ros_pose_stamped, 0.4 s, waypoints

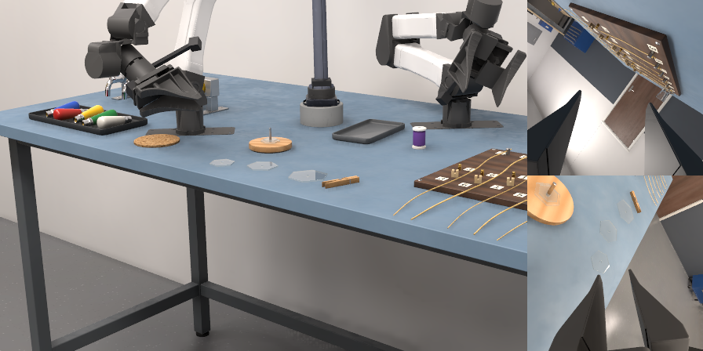R 263 -265 112, 58 64 -51, 60 8 79, 32. L 268 304 110, 95 -3 -30, -10 91 -41, 75. Camera 1998 -108 461, -96 -1 -28, -1 100 -3
right_pose: {position: {x: 0.2628, y: -0.2655, z: 0.1122}, orientation: {x: 0.468, y: 0.732, z: 0.488, w: 0.083}}
right_gripper: {position: 0.0316}
left_pose: {position: {x: 0.2685, y: 0.3036, z: 0.1101}, orientation: {x: -0.165, y: 0.790, z: -0.140, w: 0.574}}
left_gripper: {position: 0.0750}

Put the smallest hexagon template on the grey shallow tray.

right_pose: {position: {x: 0.2560, y: -0.2314, z: 0.1103}, orientation: {x: 0.316, y: 0.844, z: 0.411, w: 0.136}}
